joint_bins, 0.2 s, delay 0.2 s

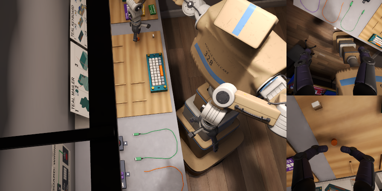R joints 53 90 -108 87 -36 2 47, 153 -612 43, -1 0 -100, 74 67 -1, 30, tips 0 -23 130, 0 23 131. L joints 142 22 -112 99 -84 47 -110, 353 207 472, 0 0 -100, 0 -100 0, 126, tips 0 75 146, 0 -74 147. Torso joints 622. Base. Camera 721 395 1633, -21 -37 -91, -83 56 -3

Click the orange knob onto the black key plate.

127 127 127 127 130 128 129 61 128 128 128 128 128 128 128 128 128 128 128 128 128 255 128 128 128 128 128 128 128 128 128 128
